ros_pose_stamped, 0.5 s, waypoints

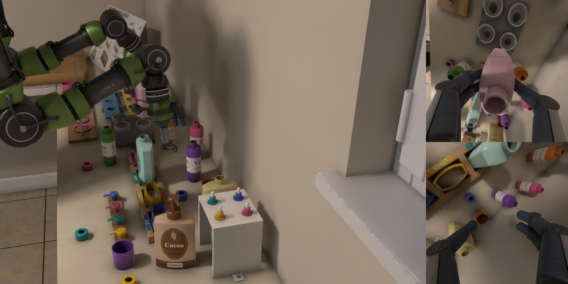R 525 -88 206, 37 37 -85, 35 79 50, 67, tips 0 -42 145, 12 42 147, -12 42 147. L 476 247 216, -1 0 -100, 98 21 -1, 39, tips 0 28 145, 12 -28 147, -12 -28 146. Base. Camera 281 -1305 812, 25 86 -45, 96 -27 0
right_pose: {position: {x: 0.5248, y: -0.0878, z: 0.2060}, orientation: {x: 0.224, y: 0.936, z: 0.230, w: 0.144}}
right_gripper: {position: 0.0671}
right_thumb: {thumb_x: 0.0000, thumb_y: -0.0425, thumb_z: 0.1451}
right_index: {index_x: 0.0115, index_y: 0.0419, index_z: 0.1467}
right_middle: {middle_x: -0.0115, middle_y: 0.0415, middle_z: 0.1467}
left_pose: {position: {x: 0.4757, y: 0.2470, z: 0.2157}, orientation: {x: -0.627, y: -0.779, z: 0.002, w: 0.003}}
left_gripper: {position: 0.0389}
left_thumb: {thumb_x: 0.0000, thumb_y: 0.0283, thumb_z: 0.1449}
left_index: {index_x: 0.0115, index_y: -0.0278, index_z: 0.1468}
left_middle: {middle_x: -0.0115, middle_y: -0.0276, middle_z: 0.1464}
base: {forward: 0.0000, left: 0.0000, turn_left: 0.000}

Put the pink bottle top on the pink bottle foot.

right_pose: {position: {x: 0.5468, y: -0.1200, z: 0.2010}, orientation: {x: 0.537, y: 0.765, z: 0.332, w: 0.126}}
right_gripper: {position: 0.0672}
right_thumb: {thumb_x: 0.0000, thumb_y: -0.0427, thumb_z: 0.1451}
right_index: {index_x: 0.0115, index_y: 0.0415, index_z: 0.1466}
right_middle: {middle_x: -0.0115, middle_y: 0.0419, middle_z: 0.1467}
left_pose: {position: {x: 0.4540, y: 0.1492, z: 0.1517}, orientation: {x: -0.706, y: -0.708, z: 0.005, w: 0.005}}
left_gripper: {position: 0.0246}
left_thumb: {thumb_x: 0.0000, thumb_y: 0.0178, thumb_z: 0.1420}
left_index: {index_x: 0.0115, index_y: -0.0184, index_z: 0.1448}
left_middle: {middle_x: -0.0115, middle_y: -0.0192, middle_z: 0.1446}
base: {forward: 0.0000, left: 0.0001, turn_left: 0.000}
